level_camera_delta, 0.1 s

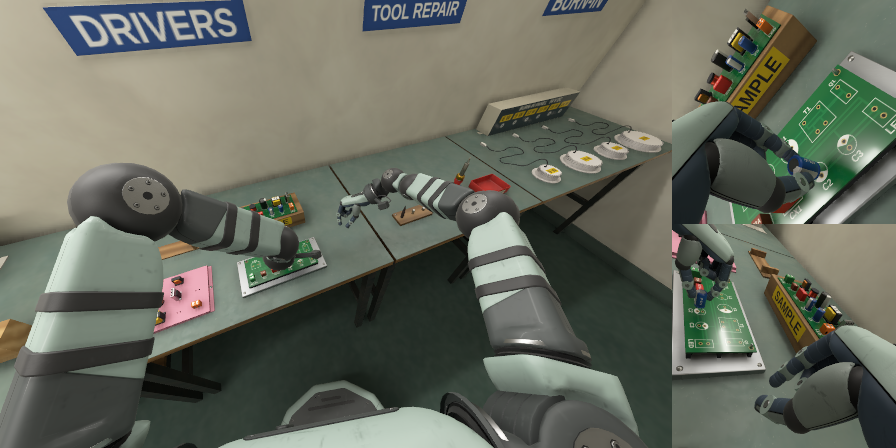R 27 544 475, -25 90 -36, -93 -12 35, 4, tips 13 27 104, 13 51 106, 6 37 62, -9 34 55. L -150 590 365, 0 100 0, 39 0 -92, 5, tips 14 -26 104, 14 -49 105, 6 -37 53, -9 -36 47. Base. Camera 651, 0 76 66, 100 0 0

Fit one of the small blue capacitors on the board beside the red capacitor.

R500500500500500500501t500500500i500500500m500499500r500500500 L500500500500500500495t501489497i501510497m500500500r500500500 B500500500
